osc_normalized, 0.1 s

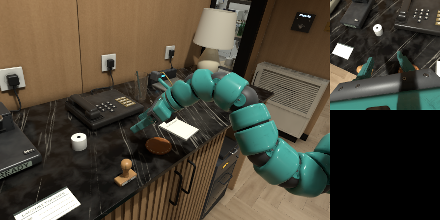R 666 107 134, 60 34 -73, 50 -87 0, 65. Camera 249 508 506, 55 -68 -48, -73 -67 12

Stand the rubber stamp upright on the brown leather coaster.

[-0.118, 0.088, -0.002, -0.025, 0.025, 0.039, -0.21]
